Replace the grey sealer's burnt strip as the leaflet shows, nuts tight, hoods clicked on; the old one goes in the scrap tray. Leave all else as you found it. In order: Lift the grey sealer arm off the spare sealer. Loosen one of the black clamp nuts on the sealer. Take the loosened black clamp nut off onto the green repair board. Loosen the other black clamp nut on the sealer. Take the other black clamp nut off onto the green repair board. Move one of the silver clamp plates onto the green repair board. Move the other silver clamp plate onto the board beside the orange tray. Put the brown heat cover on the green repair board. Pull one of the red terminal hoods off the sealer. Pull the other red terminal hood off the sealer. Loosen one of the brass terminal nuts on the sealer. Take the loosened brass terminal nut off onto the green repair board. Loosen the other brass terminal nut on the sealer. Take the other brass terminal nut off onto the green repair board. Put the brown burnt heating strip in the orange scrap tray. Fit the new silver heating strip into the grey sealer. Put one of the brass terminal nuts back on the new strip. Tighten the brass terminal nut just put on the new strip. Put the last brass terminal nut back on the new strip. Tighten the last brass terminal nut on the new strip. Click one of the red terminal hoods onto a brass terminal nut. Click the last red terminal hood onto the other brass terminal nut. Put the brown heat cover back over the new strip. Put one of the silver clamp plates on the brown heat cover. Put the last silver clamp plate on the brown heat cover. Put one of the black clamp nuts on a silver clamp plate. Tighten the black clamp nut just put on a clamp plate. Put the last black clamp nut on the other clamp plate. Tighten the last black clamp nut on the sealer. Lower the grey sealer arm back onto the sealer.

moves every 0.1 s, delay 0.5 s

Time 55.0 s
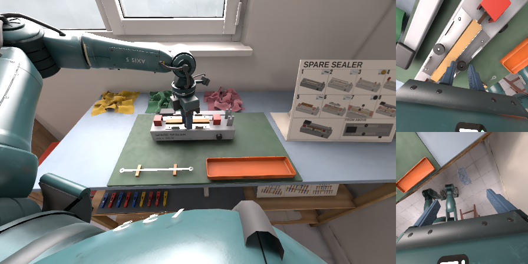C545 R605536280500600501595500469110e630515218 L491588351500600500538500407029e420519327 E518545

L500500500500553500500
L500500500500553500500
L500501500500553500500
L500500500500552500500e500501500
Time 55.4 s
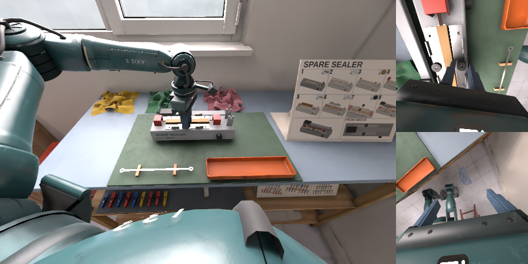C545 R605536280500600501595500469110e630515218 L491588351501600500462500407029e420521327 E518545

L500500500500552501500
L500500500500549501500
L500500500500532500500
hold
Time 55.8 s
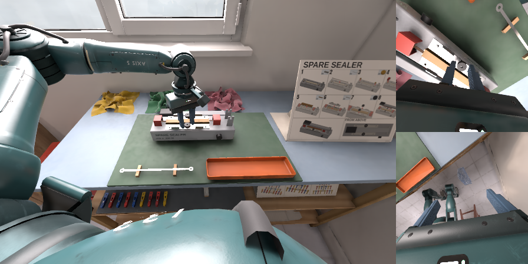C545 R605536280500600501595500469110e630515218 L491589351500600500408500461029e420524327 E518545

hold
L500501500500500500471
hold
hold
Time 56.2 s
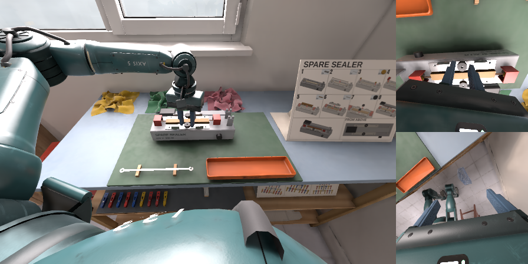C545 R605536280500600501595500469110e630515218 L491588351500600500406500534029e420525328 E518545

hold
L500500500500496500500
L500500500500476500500
L500500500500456500500e500495499
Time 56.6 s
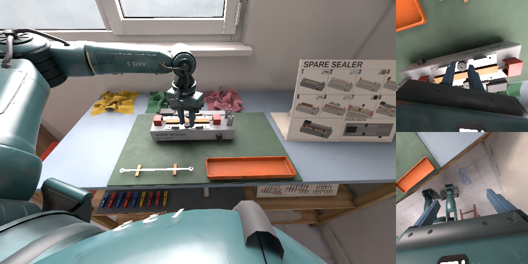C545 R605536280500600501595500469110e630515218 L491588351500600500410500543025e419525327 E518545

L500500499500446500500
L500500499500443500500
L500500500500443500500e500495499
L500500500500443499500
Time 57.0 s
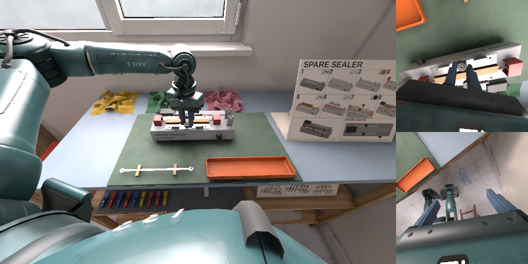C545 R605536280500600501595500469110e630515218 L491588351500600500409500542022e419525327 E518545

L500500500500443499500
L500500499500443499500e501495499
L500500499500443499500
L500500499500444499500
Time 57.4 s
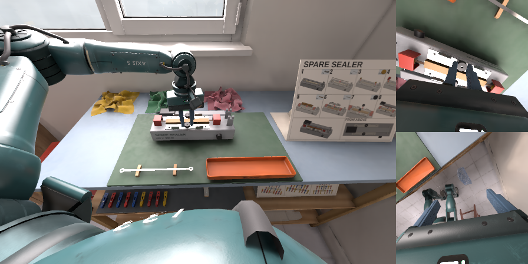C545 R605536280500600501595500469110e630515218 L491588351500600500404500471022e420523327 E518545

L500500500500443500500e502493499
L500500500500443500500
L500500499500443500500
L500500499500443499500e501492498
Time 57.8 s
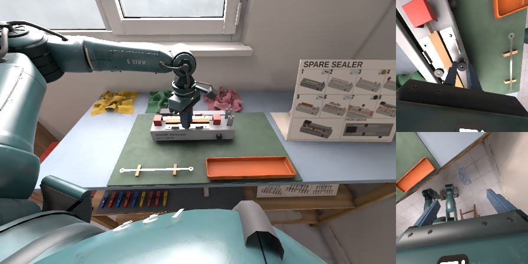C545 R605536280500600501595500469110e630515218 L491588351500600500458500409022e420521327 E518545

L500500499500443499500
L500500499499444500500
L500500499499447500500
L500499499499452499500
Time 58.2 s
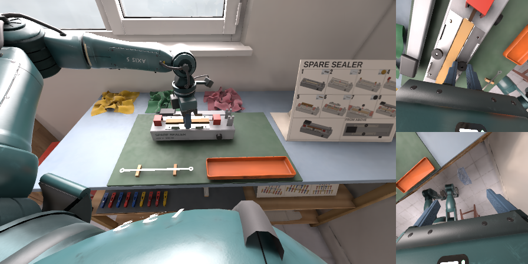C545 R605536280500600501595500469110e630515218 L491588351500600500539500408022e421519327 E518545

L500499499500454499500
L500499500500454500500e503492498
L500499500500455500500
L500499500500454500500
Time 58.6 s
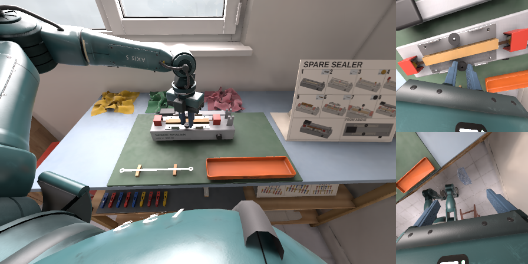C545 R605536280500600501595500469110e630515218 L491588351500600501594500466022e421516326 E518545

L500499500500454500500
L500499500499455499500e503492498
L500499500500455499500
L500499500500457500500
